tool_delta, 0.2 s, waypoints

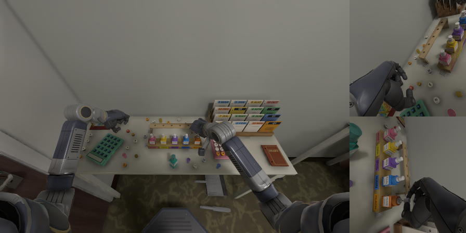R 133 578 395, 26 91 31, -76 0 65, 2, tips 18 34 106, 19 57 108, 6 44 66, -10 41 58, -22 41 52. L -277 540 409, 0 100 0, -49 0 -87, 14, tips 17 -26 106, 17 -68 108, 7 -43 74, -10 -40 65, -22 -39 59. Base. Head 0 48. Camera 694, 0 74 67, 100 0 0

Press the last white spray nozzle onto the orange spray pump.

R501500504495502502498t501503498i501496498m500500500r500500500l500500500 L500500500500500500501t500500500i500500500m500500499r500500500l501500500 B500500500 E500500
